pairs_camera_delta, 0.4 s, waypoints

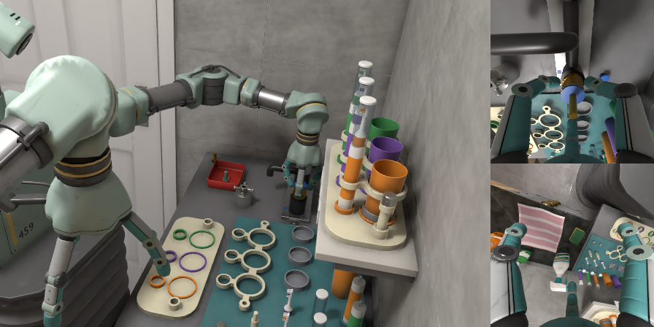R -187 136 598, -7 84 53, 37 -47 80, 142, tips 0 -82 147, 71 41 147, -71 41 147. L 153 66 1319, -6 85 53, 95 -10 29, 44, tips 0 30 146, 26 -15 146, -26 -15 146. Base. Camera 841, 7 -84 -53

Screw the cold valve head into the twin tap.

R: position x=+0 y=+0 z=+0 rotation rx=+0.0 ry=+0.0 rz=-0.1 | L: position x=+1 y=+1 z=+0 rotation rx=+4.3 ry=-50.9 rz=-31.8 grip=+1 thumb thumb_x=+0 thumb_y=+0 thumb_z=+0 index index_x=+1 index_y=-1 index_z=+0 middle middle_x=+0 middle_y=+0 middle_z=+0 | base forward=+1 left=-1 turn_left=+0.0
